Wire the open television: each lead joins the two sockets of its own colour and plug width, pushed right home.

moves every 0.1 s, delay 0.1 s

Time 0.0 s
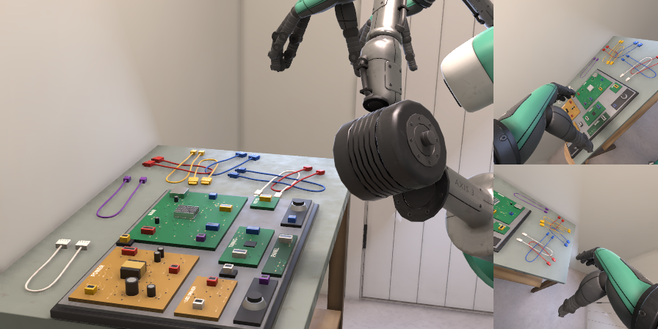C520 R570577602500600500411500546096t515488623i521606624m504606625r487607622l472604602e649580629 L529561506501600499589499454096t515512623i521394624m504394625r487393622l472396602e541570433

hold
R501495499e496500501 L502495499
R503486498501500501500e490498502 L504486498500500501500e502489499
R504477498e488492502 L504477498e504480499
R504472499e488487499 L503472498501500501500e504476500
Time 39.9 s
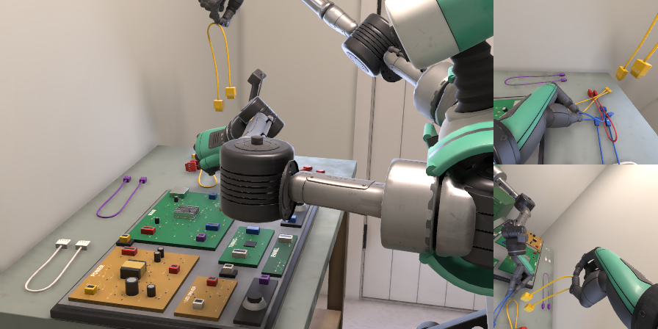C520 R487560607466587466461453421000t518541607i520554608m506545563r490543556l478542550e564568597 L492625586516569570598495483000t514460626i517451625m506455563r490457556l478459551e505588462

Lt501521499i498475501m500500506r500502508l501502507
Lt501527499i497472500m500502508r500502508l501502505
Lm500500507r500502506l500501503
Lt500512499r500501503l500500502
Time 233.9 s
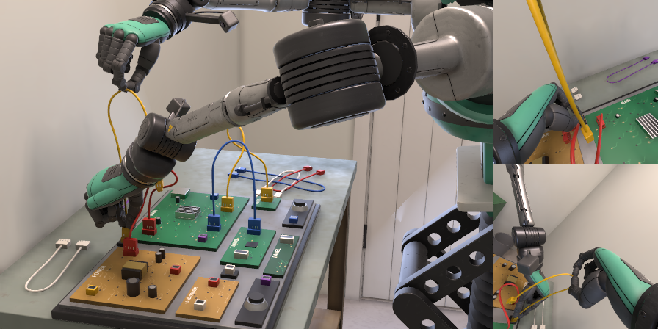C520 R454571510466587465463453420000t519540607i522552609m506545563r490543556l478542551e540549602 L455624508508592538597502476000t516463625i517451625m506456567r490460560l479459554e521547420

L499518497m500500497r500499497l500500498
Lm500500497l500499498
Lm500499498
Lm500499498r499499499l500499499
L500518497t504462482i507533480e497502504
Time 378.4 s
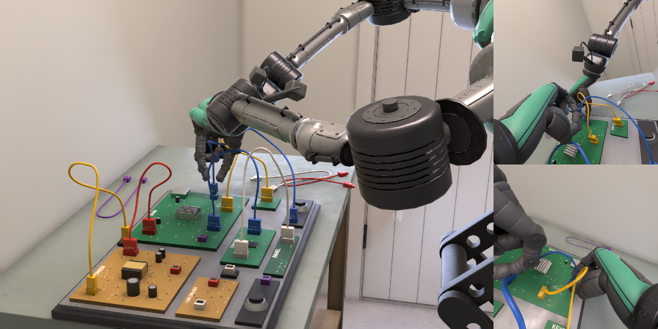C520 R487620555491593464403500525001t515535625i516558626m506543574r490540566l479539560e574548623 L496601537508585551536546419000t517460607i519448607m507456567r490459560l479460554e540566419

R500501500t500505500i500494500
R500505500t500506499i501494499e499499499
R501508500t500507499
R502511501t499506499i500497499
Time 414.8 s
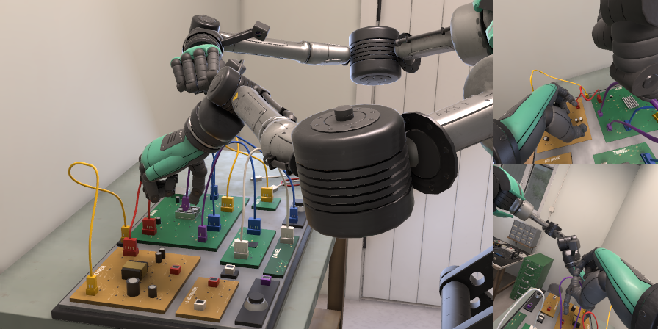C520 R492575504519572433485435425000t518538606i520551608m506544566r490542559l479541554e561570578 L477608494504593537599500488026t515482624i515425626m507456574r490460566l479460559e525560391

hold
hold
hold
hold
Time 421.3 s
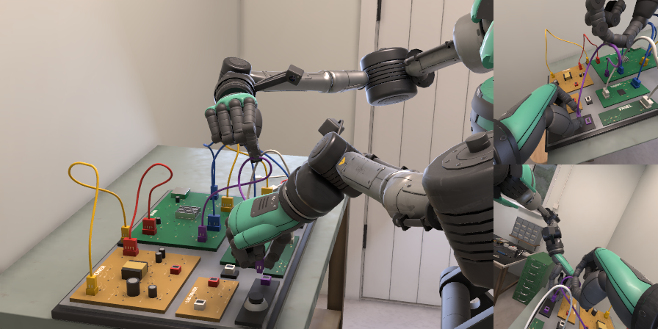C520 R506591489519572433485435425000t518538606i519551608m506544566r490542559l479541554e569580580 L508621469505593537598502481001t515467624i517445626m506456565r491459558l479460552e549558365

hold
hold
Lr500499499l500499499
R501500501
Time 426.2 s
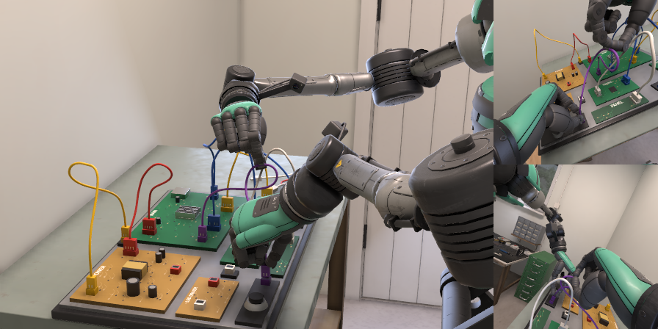C520 R507595493519572433485435425000t518538606i519551608m506544566r490542559l479541554e572581582 L510623473508592537597501476000t516463625i517448626m507457574r490460566l478461560e546559367

L501517497499500499500t501480492i504521491m500500498r500500498l501499498
Lt502469485i506532483m500500497r500500497
Lt503465483i507536479m500500497l501499497
Lm500500497r500500497l501500497
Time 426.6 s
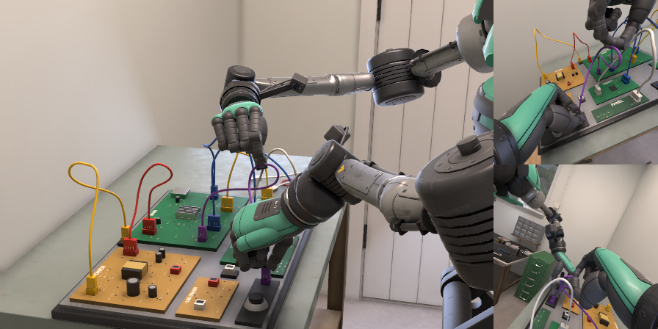C520 R507595493519572433485435425000t518538606i519551608m506544566r490542559l479541554e572581582 L510624473508592538597502475000t516462624i517449626m507457571r490460563l479460558e547559367

Rt500503499m500500501 Lt503466483i507534480m500500497l500500498
Rt500498500i500503499m500500502r500499502l500500502 L500514499t502477490i504523488m500500499r500500499l501500500
Rt499488501i498515500m500499505r500500502l500499504 L500510499t500499498i500500498m500500503r500500502l500500502
Rt498481501i497523500m500501504r500497504 L500507500t499514500i498483500m500500505r500500504l500501503
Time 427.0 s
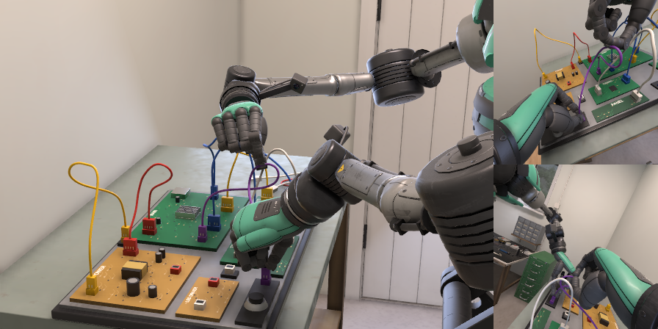C520 R507595493519572433485435425000t518536606i519555608m506544569r490541561l479540555e572581582 L510624473508592537597501475000t516462624i517447626m507457570r490460562l479460556e547559367

Rt499485499m500501504r500498504l500500503 L499502500t498517500i498480499r500499503l500500502
Rt499489500m500500504l500500502 L499497497t498519501i498478500r500500502l500500502
Rt500495499i500504499 L498491495t499510500i499490499r500500501
Rt500497500r500501501 L499490491t500502500i500499500
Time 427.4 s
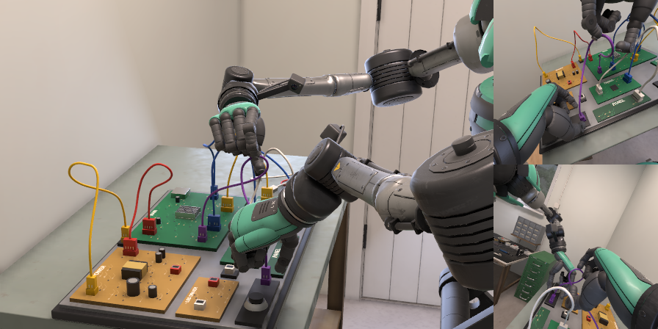C520 R507595493519572433485435425025t516519607i516575608m506544574r490539565l478540559e572581582 L509623472509593536597500476023t515480624i515426625m507457574r490460565l479461559e547558366

Rr500501501 L498491490t500498500
R500498503r500501501l501499501 L497494490
R498495506 L498496492
R497490510 L499497495
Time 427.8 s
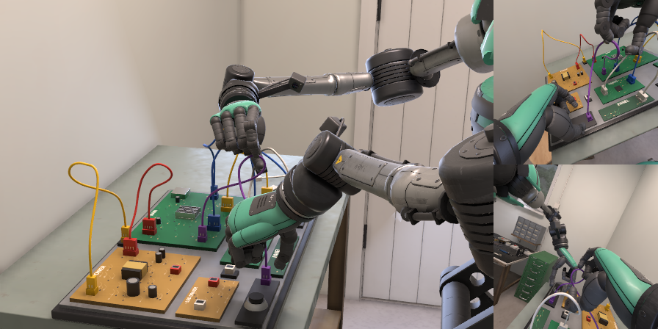C520 R507594495519572433485435425026t516518606i517575607m506544574r490540566l479539560e572581582 L508620468509593537597500476021t515478624i515428625m507457574r490460566l479461559e551556364

R497486514
R497485515
R496486515
R497489511
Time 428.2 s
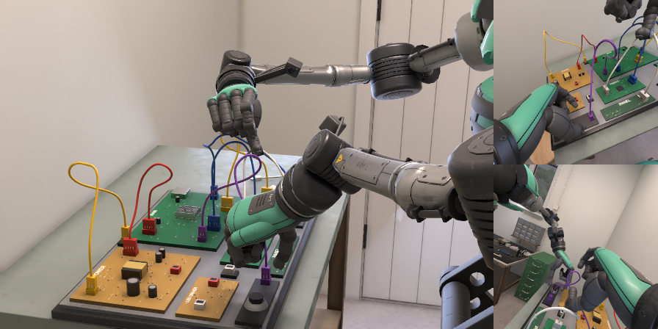C520 R505588501519572433485435425026t516518606i517575607m506544574r490540566l479539560e572578584 L508619467509593536597500476020t515478624i515428625m507457574r490460566l479461559e552555363

R498493507
R499497503
R500499501
hold
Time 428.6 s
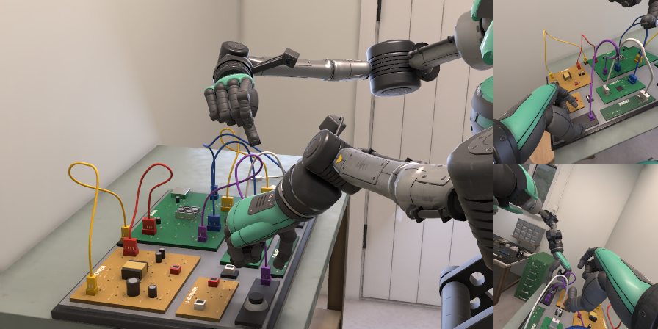C520 R504586503519572433485435425026t516518606i517575607m506544574r490540566l479539560e572577584 L508619467509593536597500476020t515478624i515428625m507457574r490460566l479461559e552555363

hold
hold
hold
R500501500
hold
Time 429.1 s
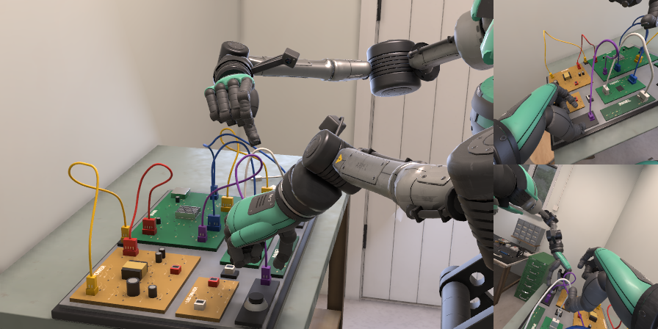C520 R504586503519572433485435425026t516518606i517575607m506544574r490540566l479539560e572577584 L508619467509593536597500476020t515478624i515428625m507457574r490460566l479461559e552555363

hold
hold
hold
Re501514493
Re502524485
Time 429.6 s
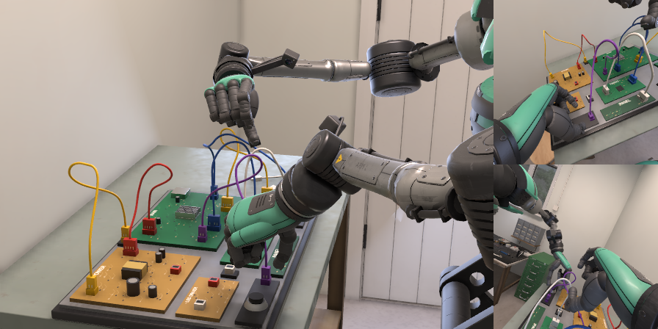C520 R504586503519572433485435425026t516518606i517575607m506544574r490540566l479539560e572579583 L508619467509593536597500476020t515478624i515428625m507457574r490460566l479461559e552555363

Re502527482
R500499500e501524480
Re501525477
Re500523475
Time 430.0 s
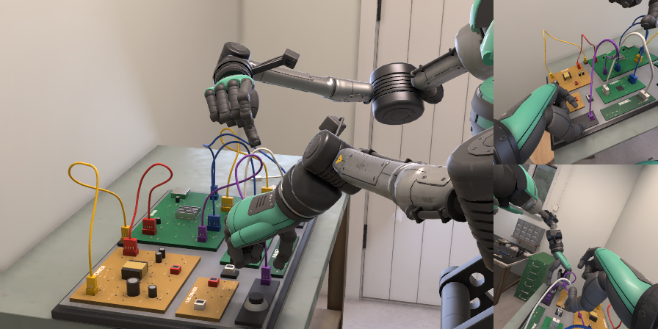C520 R504586503519572433485435425026t516518606i517575607m506544574r490540566l479539560e573590575 L508619467509593536597500476020t515478624i515428625m507457574r490460566l479461559e552555363

Re499521473
Re499519471 Lt500501500i500499500
R501499503501502500500t500506500i500494500e501514480 L497499496t500496500i500504500
R503497507501504500500t501511500i501489500e507508496 L494497491500501500500
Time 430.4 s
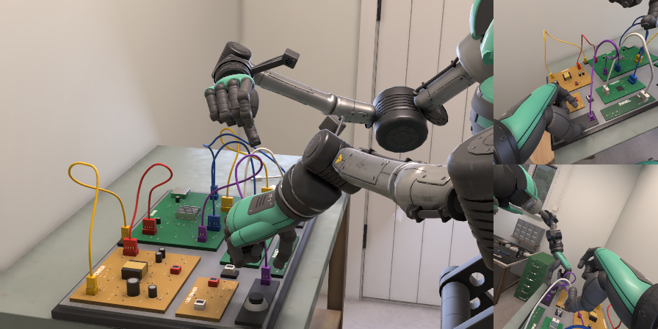C520 R505587503518572433484435425025t516519606i517574607m506544574r490540566l479539560e573598564 L508619467509593536597500476020t515478624i515428625m507457574r490460566l479461559e552555363

R507493515502508500500t501511500i501488500e514505511 L487493485501502501500
R510489525504513499500i501490500 L480489479501503501500t500496500i500504500
R513488533505517499500i501495500 L477484482501504501500i500504500
R515488539505520499500t500504500 L476477493502504501500t500497500
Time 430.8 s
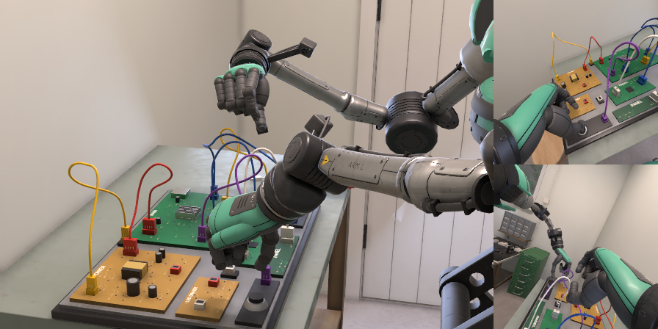C520 R508583513507576435470439426008t517530606i518562607m506544574r490540566l479539560e582600572 L500615459509592537596502472012t515472624i515433625m507457574r490460566l479461559e557551360

R516491542505522498500t500496499i500498499m500500499l500500499 L478472511502505501500t500496499i500504499
R517493544505523497500t500498500i500499500m499500500l500501500 L482467529502505501500t501485496i502514496m500500498r500500498l500500498
R517496544504522496500t501502500m499500500 L485465541502505501500t500497499i500503499m499500500r499500500l500501500e465502520
R516499544504522496500t500502500i500499500m500499500 L486464547502505501500t501489497i502511497m500500498r500500498l500500499
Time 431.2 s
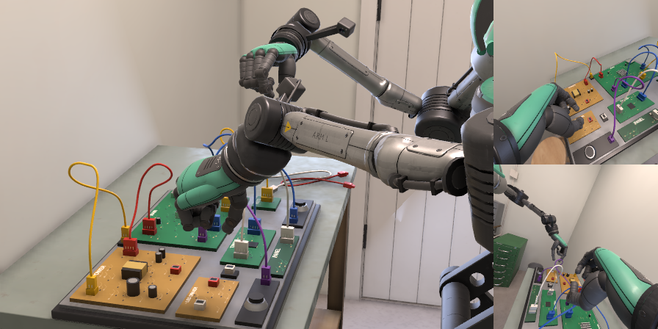C520 R514580532489580441445446437008t517529606i518561607m506544574r490540566l479539560e601600583 L492602469511591539594504465000t516463622i517443623m507457573r490460565l479461558e548552365

R516499544505522496500t500501500i500500501m501500500 L487464549502504501500t499508503i498492503m500500502r500500502l500500501
R516499544505522495500t500500499i500499500l500499500 L488464549502504501500
R516499544505522495500t500503499i500497499m500500499r500500499l500500499e537494506 L489466550502505501500
R516500543505523496500t500502500i500501500m500500501r499500500l500499500 L492471552503505501500
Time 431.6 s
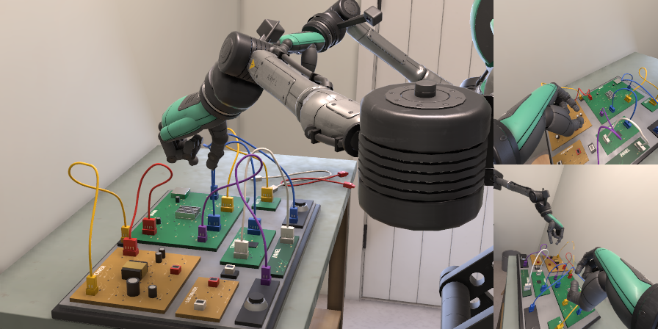C520 R520580551476585453423454456005t517532606i518560608m507543574r490540566l479539560e619597588 L486587491513590541591506458008t515469625i515437626m507457575r490460566l478461559e531552380

R516500543504523496500i500499499m499500500 L497478554503504501500i500499500e470495542
R516499544503522495500i500502501m500500501r500500501 L502486556502504501500e473496544
R516499544503522494500 L507492558502505501500e477499547
R515500544502523493500 L510497560503505501500e481502549
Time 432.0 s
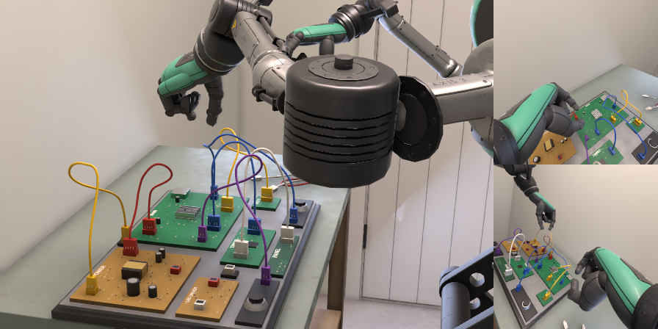C520 R527580570469589467410461482004t517533606i518560608m506543574r490540566l479539560e631596586 L487580515515589542587508452009t515471625i515436626m507457575r490460566l478461559e519550399

R515500544501523493500 L511499561503504501500e485502549
R515501545501522494500 L512502561503504501500e488502552
R515500545501522494500 L512501561503504501500
R515500544500523493500 L511501561503505501500
